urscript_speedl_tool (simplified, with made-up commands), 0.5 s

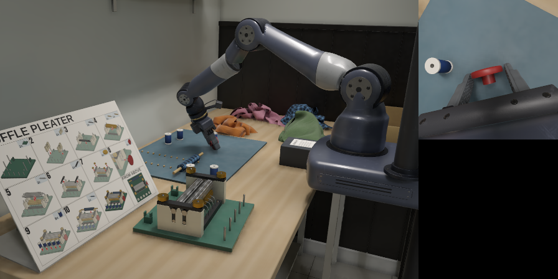R 25 475 1427, 42 89 18, 40 0 -92, 59. Base. Camera 510, 1 31 95, 100 -2 0

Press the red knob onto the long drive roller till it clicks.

speedl(in_tool([0.014, 0.001, 0.005, 0.02, -0.84, 0.02]), a=5)
rq_move(118)
set_base([0.000, 0.000, 0.000])
